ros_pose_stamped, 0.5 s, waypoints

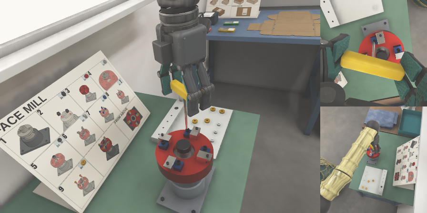R 742 87 268, 1 0 -100, -73 68 -1, 82. Base. Camera 658 434 522, 30 -73 -61, -95 -28 -14
pose: {position: {x: 0.7421, y: 0.0871, z: 0.2685}, orientation: {x: -0.398, y: 0.918, z: -0.003, w: 0.002}}
gripper: {position: 0.0825}
base: {forward: 0.0000, left: 0.0000, turn_left: 0.000}

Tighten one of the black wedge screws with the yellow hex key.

pose: {position: {x: 0.7415, y: 0.0873, z: 0.2634}, orientation: {x: -0.348, y: 0.937, z: -0.003, w: 0.002}}
gripper: {position: 0.0726}
